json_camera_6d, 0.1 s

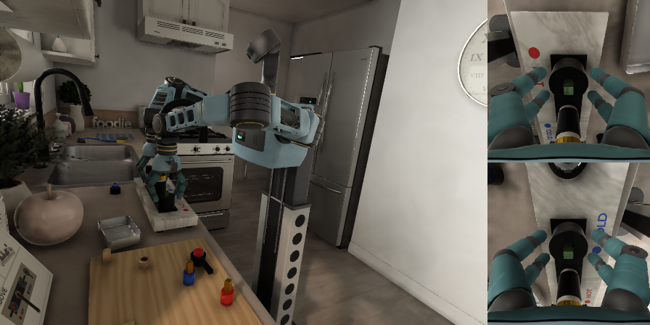R -337 53 1002, -10 96 24, 87 -4 49, 56, tips 18 -36 131, 19 36 131, -19 36 131, -19 -36 131. L -246 101 843, -9 97 24, -87 4 -49, 55, tips 18 35 131, 19 -36 131, -19 -36 131, -19 36 131. Base. Camera 412, 9 -97 -24
{"right": {"position": [-0.337, 0.053, 1.002], "rotation": [-0.484, -0.260, 0.836, 0.870, -0.038, 0.492], "gripper": 0.056, "thumb": [0.018, -0.036, 0.131], "index": [0.019, 0.036, 0.131], "middle": [-0.019, 0.036, 0.131], "ring": [-0.019, -0.036, 0.131]}, "left": {"position": [-0.246, 0.101, 0.843], "rotation": [0.483, 0.255, -0.838, -0.871, 0.040, -0.489], "gripper": 0.055, "thumb": [0.018, 0.035, 0.131], "index": [0.019, -0.036, 0.131], "middle": [-0.019, -0.036, 0.131], "ring": [-0.019, 0.036, 0.131]}, "base": [0.000, 0.000, 0.000]}

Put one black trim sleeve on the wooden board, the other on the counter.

{"right": {"position": [-0.338, 0.065, 1.005], "rotation": [-0.484, -0.259, 0.836, 0.870, -0.037, 0.492], "gripper": 0.047, "thumb": [0.018, -0.031, 0.131], "index": [0.019, 0.031, 0.131], "middle": [-0.019, 0.031, 0.131], "ring": [-0.019, -0.031, 0.131]}, "left": {"position": [-0.246, 0.113, 0.846], "rotation": [0.483, 0.255, -0.838, -0.871, 0.039, -0.490], "gripper": 0.046, "thumb": [0.018, 0.030, 0.131], "index": [0.019, -0.031, 0.131], "middle": [-0.019, -0.031, 0.131], "ring": [-0.019, 0.031, 0.131]}, "base": [0.000, 0.000, 0.000]}
